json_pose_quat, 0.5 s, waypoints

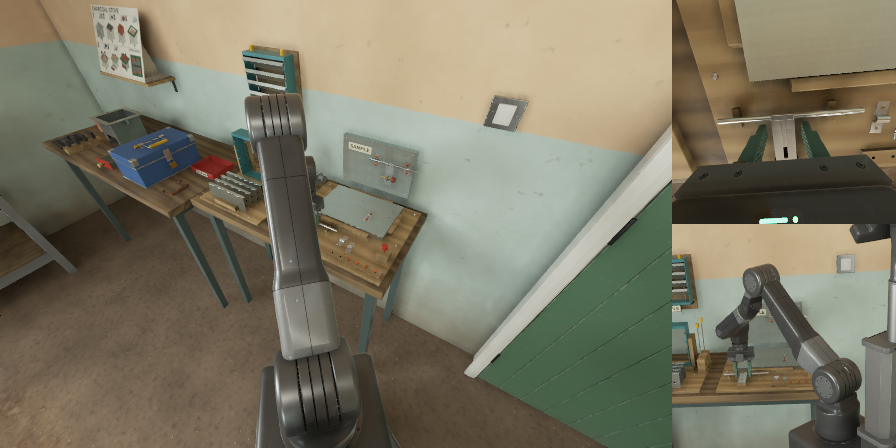R 666 -10 25, 0 0 -100, -63 -78 0, 48. Base. Camera -85 -11 698, 73 -10 -68, -13 -99 0
{"arm": {"position": [0.666, -0.010, 0.025], "rotation": [0.002, 0.943, -0.333, 0.000], "gripper": 0.048}, "base": [0.000, 0.000, 0.000]}

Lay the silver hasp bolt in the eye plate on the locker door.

{"arm": {"gripper": 0.000}}
